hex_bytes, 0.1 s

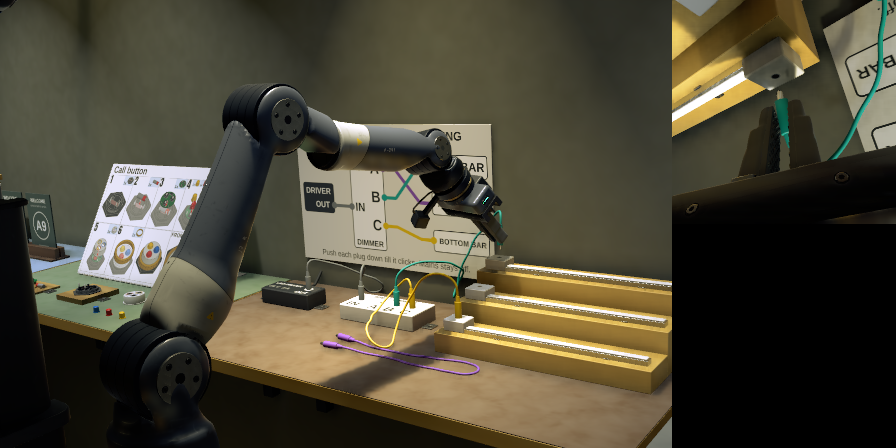R 267 328 1432, 57 74 34, -52 0 86, 10. Base. Camera 497, -1 20 98, 100 7 0

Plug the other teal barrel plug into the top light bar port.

808801805800800800FF2800800800
